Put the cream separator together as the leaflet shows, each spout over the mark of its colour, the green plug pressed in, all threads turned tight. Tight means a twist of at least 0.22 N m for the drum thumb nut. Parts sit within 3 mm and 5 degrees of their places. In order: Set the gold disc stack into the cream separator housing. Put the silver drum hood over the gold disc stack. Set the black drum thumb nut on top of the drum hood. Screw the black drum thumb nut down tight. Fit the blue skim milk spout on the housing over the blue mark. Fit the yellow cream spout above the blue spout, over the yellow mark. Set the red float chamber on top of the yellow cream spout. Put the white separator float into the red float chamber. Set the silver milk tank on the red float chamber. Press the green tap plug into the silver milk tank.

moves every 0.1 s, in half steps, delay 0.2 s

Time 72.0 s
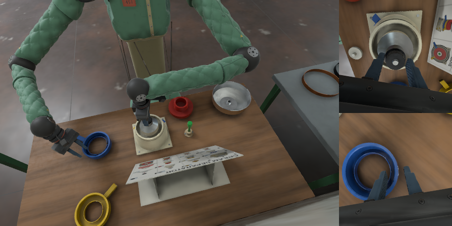C557 R387708329541589482461500408034e292663443 L467683358500600500496500400045e581640411

L501496502500500500460
L501496502500500500460
L501496502498500501464
hold
hold
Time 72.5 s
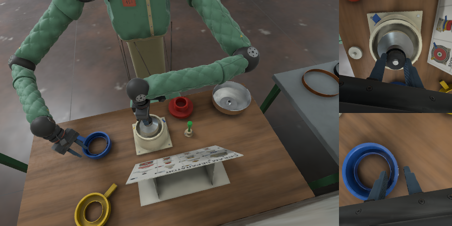C557 R387708329541589482461500408034e292664443 L467683358500600500497500400035e581640411

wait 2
R504508500 L501496502500544500500
R510520498 L501496502500586500500
R515530495 L501496502500600500500
R517532494 L501496502500600500500
R514526496 L501496502500598500500
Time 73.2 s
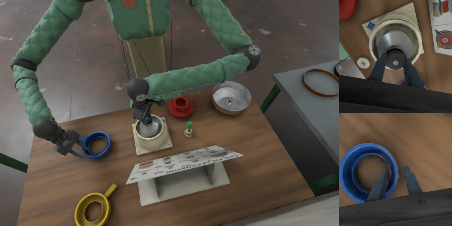C557 R389713328541589482461500408034e294666442 L467683358500600500448500415035e582636410

R508518498500500500465 L500496500500602500500
R504506500 L500496500500602500500
L500496500500600500500
L498496501500600500500e495472489
L498496501500600500500
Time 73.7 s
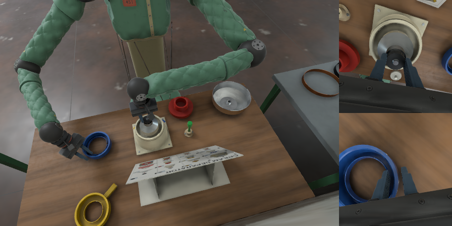C557 R391718327541589483461500408009e297669441 L467683358500600500400500491035e583629409

L498496501500600500500
L498496501500600500500
L496496502500600500500
L496496502500600500500
L496496502501592502500
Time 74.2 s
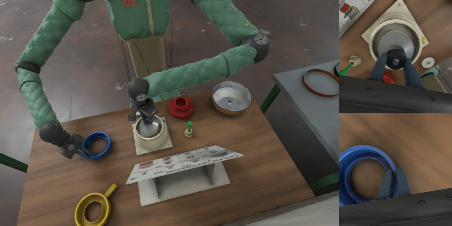C557 R391718327541589482461500408009e297668441 L468683358500600500435500576035e584622407

L496496502499582503500
L497496504501568502500
L495496504501556502500
L498496505501546502500
L500496504501536502500
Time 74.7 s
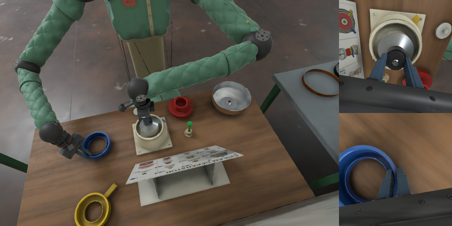C557 R391718327541589482461500408009e297668442 L467683358500600500501500600034e583618406

L502496504501522502500
hold
hold
L504496503500504500512
hold
hold
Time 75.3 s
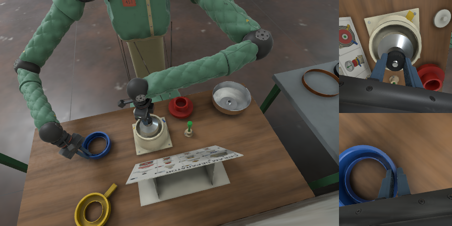C557 R391718327541589482461500408009e297668442 L467683358500600500516500599033e584617406

hold
L502498504
hold
hold
hold
R501476502500502500500 L501476502
